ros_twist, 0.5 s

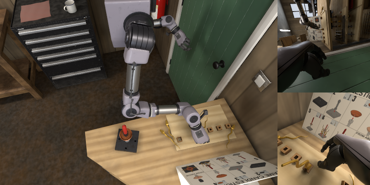R 393 -466 74, 27 19 -94, 33 -94 -9, 17, tips 15 24 124, 22 69 126, 5 44 74, -11 40 66, -27 38 60. L 417 173 170, 83 -14 -54, 16 99 -1, 33, tips 15 -23 124, 23 -70 125, 5 -70 125, -11 -40 66, -27 -38 59. Base. Camera 15 -765 1100, 2 52 -85, 100 -5 -1

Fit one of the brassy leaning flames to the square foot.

right_twist: {linear: {x: -0.018, y: 0.074, z: 0.049}, angular: {x: 0.19, y: -0.58, z: -0.67}}
right_gripper: {position: 0.018}
right_thumb: {thumb_x: 0.000, thumb_y: 0.000, thumb_z: 0.000}
right_index: {index_x: 0.000, index_y: 0.000, index_z: 0.000}
right_middle: {middle_x: 0.000, middle_y: 0.000, middle_z: 0.000}
right_ring: {ring_x: 0.000, ring_y: 0.000, ring_z: 0.000}
right_little: {little_x: 0.000, little_y: 0.000, little_z: 0.000}
left_twist: {linear: {x: 0.000, y: 0.000, z: 0.000}, angular: {x: 0.00, y: 0.00, z: 0.00}}
left_gripper: {position: 0.033}
left_thumb: {thumb_x: 0.000, thumb_y: 0.000, thumb_z: 0.000}
left_index: {index_x: 0.000, index_y: 0.000, index_z: 0.000}
left_middle: {middle_x: 0.000, middle_y: 0.000, middle_z: 0.000}
left_ring: {ring_x: 0.000, ring_y: 0.000, ring_z: 0.000}
left_little: {little_x: 0.000, little_y: 0.000, little_z: 0.000}
cmd_vel: {linear: {x: 0.000, y: 0.000}, angular: {z: 0.000}}
